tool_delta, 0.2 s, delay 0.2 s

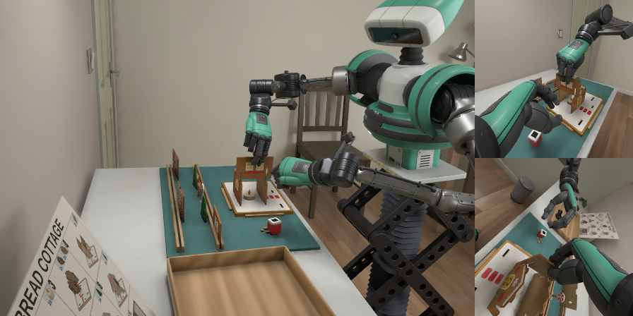R 73 405 1189, -21 98 -2, 15 2 -99, 0, tips 15 40 124, 24 54 126, 6 55 125, -10 43 56, -22 41 51. L 158 419 1072, -4 72 69, 92 30 -26, 19, tips 15 -30 124, 23 -64 126, 7 -64 125, -10 -40 66, -22 -39 60. Base. Camera 1387, 1 32 95, 100 -5 0

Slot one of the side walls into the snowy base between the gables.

R501501505t501512496i498494497m500495498r500500500l500500500 L500500500500500500499t500500500i500500499m499500499r500500500l500500500 B500500500
